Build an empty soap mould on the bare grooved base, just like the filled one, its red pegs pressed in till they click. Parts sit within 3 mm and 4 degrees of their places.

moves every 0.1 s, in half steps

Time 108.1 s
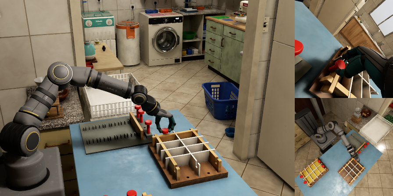C523 R517665553504600501596496529025t512519604i520557605m505556605e419594528

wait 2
R500508500t500507499i500497499m500496498
R500502500t500501500i500500501m500499500
R500492500t500499500i500501500m500501500
R499480498t500499500i500502500m500502500
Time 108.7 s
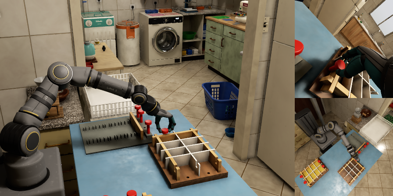C523 R517665553504600501596496529027t512518604i520558606m505557605e419594528

R496472497t500498500i500502500m500502500
R489470497t500498500i500503500m500503500
R470480498t500494500i500506500m500509500
R453492500t501496500i500506500m500508500
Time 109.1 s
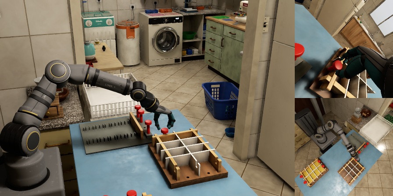C523 R516661553504600501596496529034t512515604i520562605m505561605e416592528

R457502500
R477514499t501499501
R495528498
R502536499
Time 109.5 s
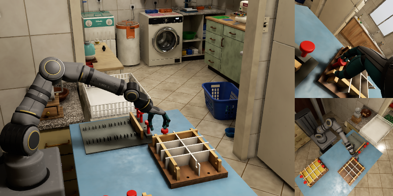C523 R510662553504600501596496529041t512512604i520566605m505566605e412589527

R501532497e506512508
R499528498
R501510497
R499498498
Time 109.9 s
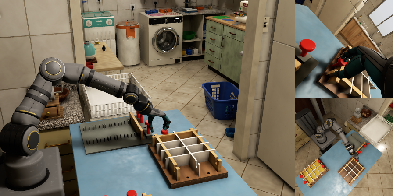C523 R510664553506600502596494529042t513512605i520567605m505567604e413590528

R501486497
R501480497m501500501
R501480497
hold
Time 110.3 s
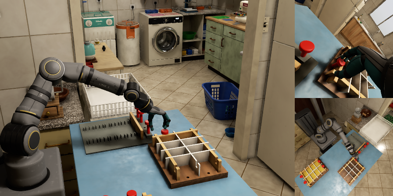C523 R510662553504600501596496529042t513512605i520566605m506567605e412589527

hold
R502498499m499500500
hold
R499496503
R491488525500498500500
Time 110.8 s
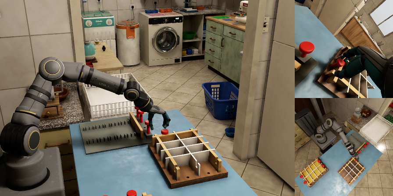C523 R510661553504600501596496529042t513512605i520566605m505567606e412589527

R481478555500494500500
R470480586498490501500
R463488605499488503500
R458496614499486503500
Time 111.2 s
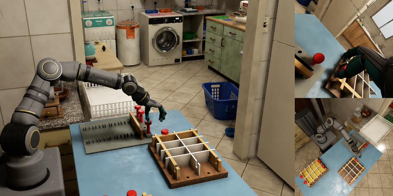C523 R506658563504600501595496532042t513512605i520566605m505567606e408592531

R458498619499486503500e483538536
R458498619501486502500e486542534
R458498619501486502500e493546533
R459500616501486502500
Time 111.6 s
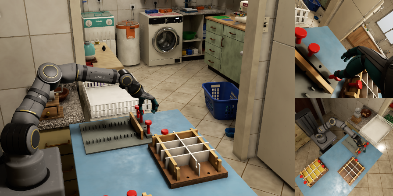C523 R498658586502600500591498541042t513512605i520566605m505567606e406598537

R462500608498486501500
R469508591498488501500
R476514567500490500500
R486514539
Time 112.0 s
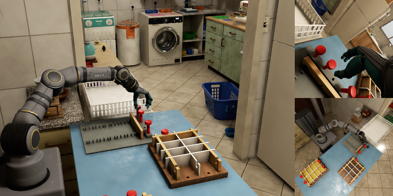C523 R491659603501600499588499547042t513512605i520566605m505567606e407606541

hold
hold
hold
hold
R501514497502500504500
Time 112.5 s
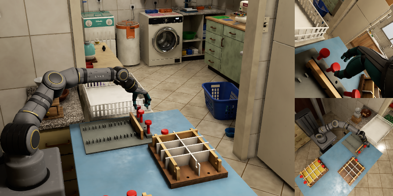C523 R491660605501600500587499548042t513512605i520566605m505567606e407607541

R501526497503498505500
R500534496
R501530497
R501520497
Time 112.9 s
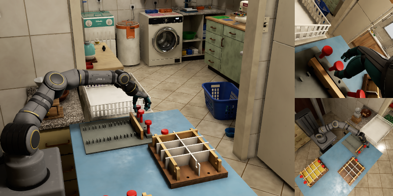C523 R490665605499600501587501549042t513512605i520566605m505567606e408608541

hold
hold
hold
Rt500503500i500497500m500497500
Rt500505500i500495500m500495500
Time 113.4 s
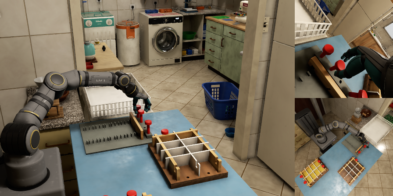C523 R490666605499600501587501549039t513513605i520565605m505566606e408608541

Rt500505500i500495500m500495500
Rt500505500i500495500m500495500
Rt500505500i500495500m500494500
Rt500505500i500495500m500494500
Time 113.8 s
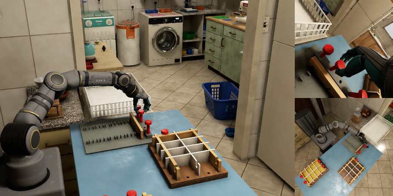C523 R490666605499600501587501549028t513518605i520559605m505559606e408608541

Rt500502500i500495500m500494500
Rt500504499i500498500m500499499
Rt501510497i499497499m500497498
Rt501516496i499495498m500496497
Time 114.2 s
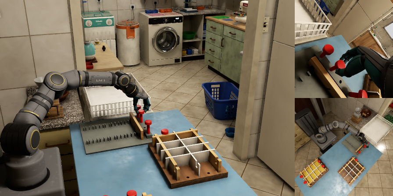C523 R490666605499600501587501549026t513519604i520558606m505558605e408608541

R501496497i499494498m500494498
R501484497i499493498m500493498
R501464497
R501436497
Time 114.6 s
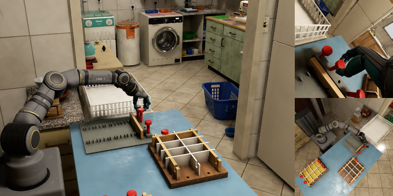C523 R490663605499600501587501549025t513520604i520558605m505558605e408607541

R504414495
R519400481500502500500
R539402462500504500500e526478480
R562424438500506500500e535482477
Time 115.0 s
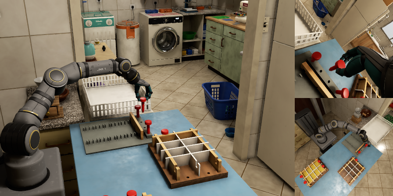C523 R494647601499600501588500548025t513520604i520558605m505558605e410603538

R578450421500510500500e543490478
R589474411500512500500
R591488407500514500500
R593496406500512500500
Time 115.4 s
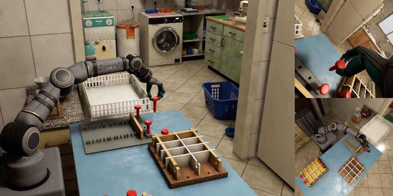C523 R509642587499600501591501542025t513520604i520558605m505558605e418602534

R593500406500512500500
R595500405499512498500
R593502406499514498500
R593508406499514498500
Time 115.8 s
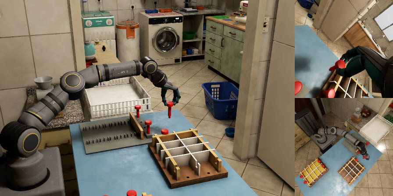C523 R525643571500600500594500535025t513520604i520558605m505558605e430604528

R587522412500512500500
R570550427500510500500
R546576451
R524586476502504499500
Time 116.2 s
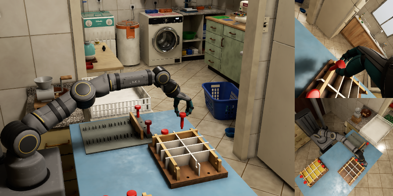C523 R537652560499600500595501530025t513520604i520558605m505558605e440610522

R509576491
R503550496
R499522498499500498500
hold
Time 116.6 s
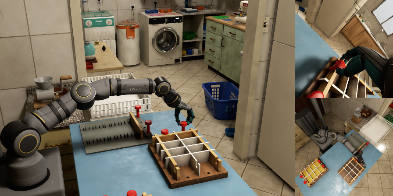C523 R538660560500600500596500529025t513520604i520558605m505558605e439612523

R499498498
hold
hold
hold
Re500506504
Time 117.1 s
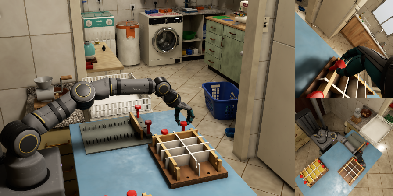C523 R538660559500600500596500529025t513520604i520558605m505558605e439612524

hold
R498500501
hold
hold
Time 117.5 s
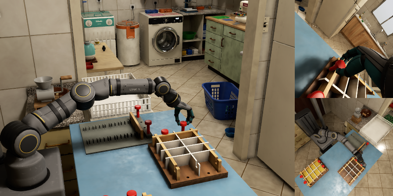C523 R537660560500600500596500529025t513520604i520558605m505558605e439613524

R501498497
hold
R501502497499500498500
R499510498499500494500
R498516496499500489500
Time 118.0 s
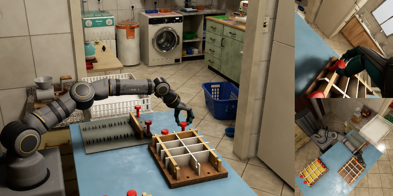C523 R538661560502600500596498529025t513520604i520558605m505558605e438613525

R498518496
R498518496
R499518498
R500518500
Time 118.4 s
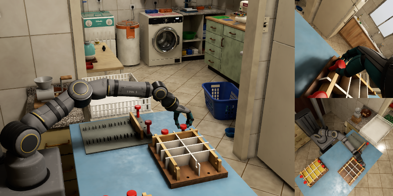C523 R537664559505600500596495529025t513520604i520558605m505558605e436612527

R500518500
R502520499
hold
hold
hold
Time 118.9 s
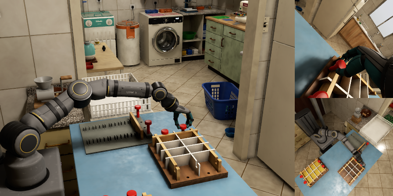C523 R537664559506600500595494529025t513520604i520557605m505557605e436612527

R502498499
R502482499
R502478499
hold
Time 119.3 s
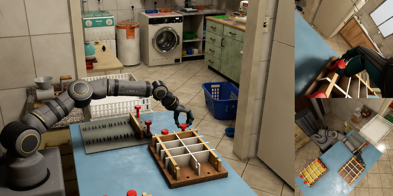C523 R538662559505600500596495529025t513520604i520558605m505557605e436611526

hold
hold
hold
R499500498497500499500
R499502498496500497500
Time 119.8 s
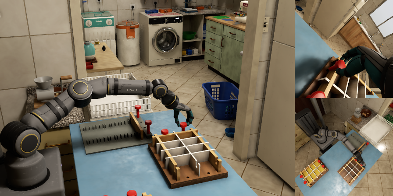C523 R537661559505600499596495529025t513520604i520558605m505557605e436611526

R499508498
R500514500
R501518497
R502518499
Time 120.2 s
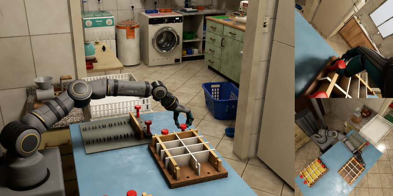C523 R537664559506600498595495529025t513520604i520558605m505557605e435612527

R501516497
R499518498
hold
hold
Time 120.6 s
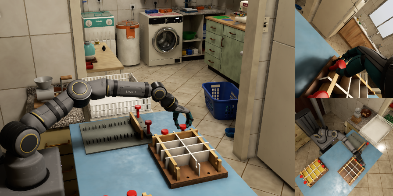C523 R537664559507600498595494529025t513520604i520557605m505557605e435612527

R502516499
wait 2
R502496499
R502480499
R504478498
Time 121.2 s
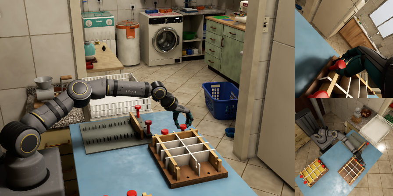C523 R537663559506600498595495529025t512520604i520558605m505557605e435611527

hold
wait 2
R499498498
hold
hold
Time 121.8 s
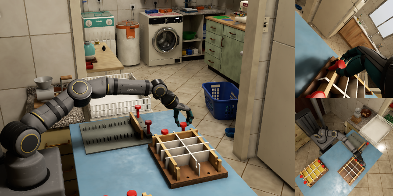C523 R537661559506600498595495529025t512520604i520558605m505557605e435611527

hold
R502502499495500498500
R502506499492500497500
R500512500
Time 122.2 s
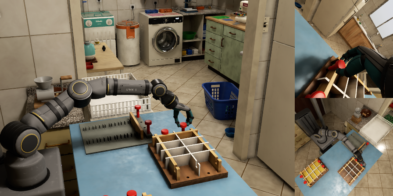C523 R537662559507600495595495530025t513520604i520558605m505558605e435611527

R500514500
R500516500
R501518497
R501518497
